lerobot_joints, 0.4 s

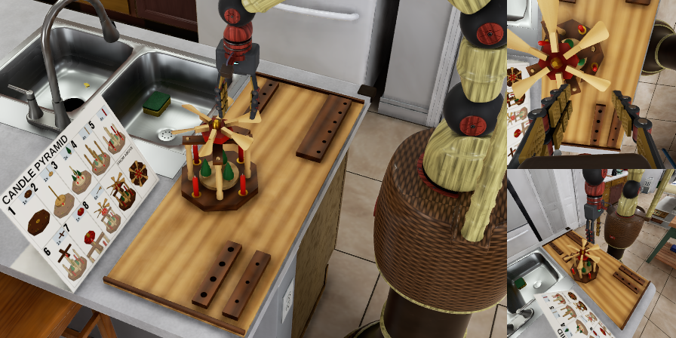R joints -6 4 29 94 1 53 89, 564 60 326, 1 2 -100, -99 -11 -1, 60. Torso joints 424. Base. Camera 94 1247 1385, 24 -67 -70, -94 -34 0
{"j1.pos": -5.7, "j2.pos": 4.1, "j3.pos": 28.6, "j4.pos": 93.9, "j5.pos": 1.5, "j6.pos": 52.7, "j7.pos": 88.7, "grip.pos": 45, "t1.pos": 423.8, "forward.pos": 0.0, "left.pos": 0.0, "turn_left.pos": 0.0}

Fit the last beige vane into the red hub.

{"j1.pos": -5.7, "j2.pos": 4.0, "j3.pos": 28.5, "j4.pos": 94.0, "j5.pos": 1.5, "j6.pos": 52.7, "j7.pos": 88.6, "grip.pos": 45, "t1.pos": 423.8, "forward.pos": 0.0, "left.pos": 0.0, "turn_left.pos": 0.0}
